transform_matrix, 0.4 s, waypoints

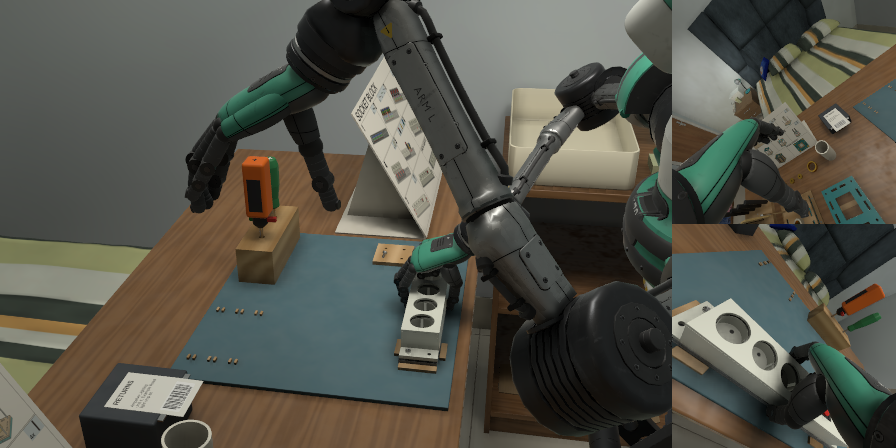R 391 -218 30, 6 -17 -98, 100 0 6, 54, tips 15 12 124, 24 81 125, 7 81 125, -10 43 56, -22 41 51. L 496 299 462, 0 -1 -100, -100 0 0, 96, tips 15 12 123, 21 -106 124, 4 -106 125, -13 -107 122, -28 -104 102. Base. Camera 286 948 775, 20 -87 -45, -98 -20 -3
right matrix: 0.006 0.998 0.055 0.391 0.985 0.003 -0.171 -0.218 -0.171 0.056 -0.984 0.030; gripper: 0.054; thumb: 0.015 0.012 0.124; index: 0.024 0.081 0.125; middle: 0.007 0.081 0.125; ring: -0.010 0.043 0.056; little: -0.022 0.041 0.051
left matrix: 0.001 -1.000 0.005 0.496 -1.000 -0.001 -0.005 0.299 0.005 -0.005 -1.000 0.462; gripper: 0.096; thumb: 0.015 0.012 0.123; index: 0.021 -0.106 0.124; middle: 0.004 -0.106 0.125; ring: -0.013 -0.107 0.122; little: -0.028 -0.104 0.102
base: 0.000 0.000 0.000

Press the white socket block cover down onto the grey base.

right matrix: 0.007 0.999 0.053 0.391 0.988 0.002 -0.156 -0.218 -0.156 0.053 -0.986 0.027; gripper: 0.039; thumb: 0.016 0.038 0.119; index: 0.023 0.067 0.123; middle: 0.006 0.068 0.122; ring: -0.010 0.043 0.055; little: -0.021 0.041 0.051
